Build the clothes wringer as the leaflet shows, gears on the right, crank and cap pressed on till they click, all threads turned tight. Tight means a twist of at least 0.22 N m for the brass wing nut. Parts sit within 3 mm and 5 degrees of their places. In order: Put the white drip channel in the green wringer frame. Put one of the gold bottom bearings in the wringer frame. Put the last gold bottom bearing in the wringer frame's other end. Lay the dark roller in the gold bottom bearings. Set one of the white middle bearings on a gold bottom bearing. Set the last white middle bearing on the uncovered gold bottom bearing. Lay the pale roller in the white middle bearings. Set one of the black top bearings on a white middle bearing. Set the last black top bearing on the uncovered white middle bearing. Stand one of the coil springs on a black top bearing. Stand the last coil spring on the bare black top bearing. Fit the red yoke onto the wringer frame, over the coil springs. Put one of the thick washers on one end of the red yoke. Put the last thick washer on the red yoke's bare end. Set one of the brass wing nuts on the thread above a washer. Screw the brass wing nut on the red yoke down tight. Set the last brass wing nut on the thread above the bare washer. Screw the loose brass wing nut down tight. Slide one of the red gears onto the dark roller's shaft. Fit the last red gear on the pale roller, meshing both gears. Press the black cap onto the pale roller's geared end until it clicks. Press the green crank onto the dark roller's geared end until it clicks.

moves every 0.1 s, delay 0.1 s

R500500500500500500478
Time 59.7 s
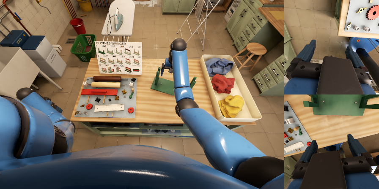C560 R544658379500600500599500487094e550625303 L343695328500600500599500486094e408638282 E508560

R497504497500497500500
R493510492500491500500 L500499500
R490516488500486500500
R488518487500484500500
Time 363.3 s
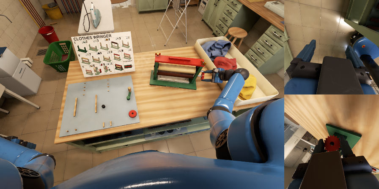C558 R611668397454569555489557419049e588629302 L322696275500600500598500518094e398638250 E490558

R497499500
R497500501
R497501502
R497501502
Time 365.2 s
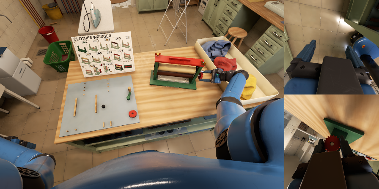C558 R608669398435557550489557419049e595619309 L322696275500600500598500518094e398638250 E490558

hold
hold
R493499501
R487499501
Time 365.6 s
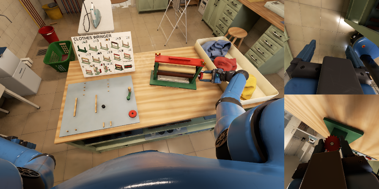C558 R608669398435557550489557419049e595619308 L322696275500600500598500518094e398638250 E490558

R486498501
R490498501
R494498501
hold
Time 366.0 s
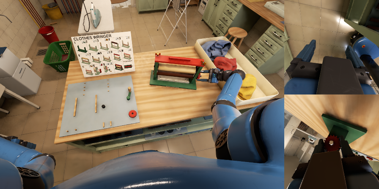C558 R603668398435558550489557419049e592623307 L322696275500600500598500518094e398638250 E490558

hold
R500499499500500500510 L500500499
R500499499500500500507
hold
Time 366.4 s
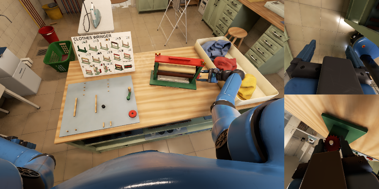C558 R602668398435558549489557419049e591624307 L322696275500600500598500518094e398638250 E490558

hold
hold
hold
hold
hold
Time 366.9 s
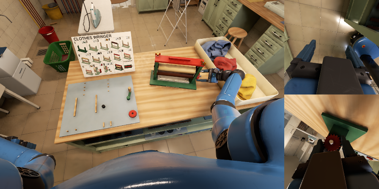C558 R602668398435557550489557419056e591624307 L322696275500600500598500518094e398638250 E490558

hold
R510491492500500500510
R520482485
R523478481501499500500
R518479479502498499500
